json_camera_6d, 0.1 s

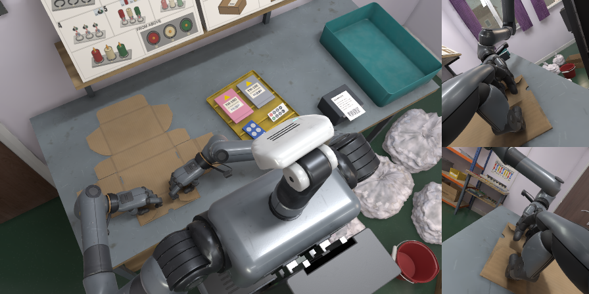R -142 165 1219, -33 71 63, -78 17 -60, 14, tips 17 25 108, 26 67 109, 6 44 75, -13 40 67. L -232 206 1197, 42 36 83, -82 54 18, 13, tips 18 -26 108, 26 -67 109, 6 -44 75, -13 -40 66. Base. Camera 1189, 3 -44 -90
{"right": {"position": [-0.142, 0.165, 1.219], "rotation": [0.532, 0.687, -0.495, -0.781, 0.173, -0.599], "gripper": 0.014, "thumb": [0.017, 0.025, 0.108], "index": [0.026, 0.067, 0.109], "middle": [0.006, 0.044, 0.075], "ring": [-0.013, 0.040, 0.067]}, "left": {"position": [-0.232, 0.206, 1.197], "rotation": [0.389, 0.759, -0.522, -0.820, 0.544, 0.180], "gripper": 0.013, "thumb": [0.018, -0.026, 0.108], "index": [0.026, -0.067, 0.109], "middle": [0.006, -0.044, 0.075], "ring": [-0.013, -0.040, 0.066]}, "base": [0.000, 0.000, 0.000]}

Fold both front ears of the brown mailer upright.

{"right": {"position": [-0.142, 0.167, 1.220], "rotation": [0.532, 0.683, -0.500, -0.782, 0.169, -0.600], "gripper": 0.015, "thumb": [0.018, 0.025, 0.108], "index": [0.026, 0.068, 0.109], "middle": [0.006, 0.044, 0.075], "ring": [-0.013, 0.040, 0.067]}, "left": {"position": [-0.230, 0.208, 1.200], "rotation": [0.387, 0.756, -0.527, -0.813, 0.550, 0.191], "gripper": 0.015, "thumb": [0.017, -0.024, 0.108], "index": [0.026, -0.067, 0.109], "middle": [0.006, -0.044, 0.074], "ring": [-0.013, -0.040, 0.066]}, "base": [0.000, 0.000, 0.000]}
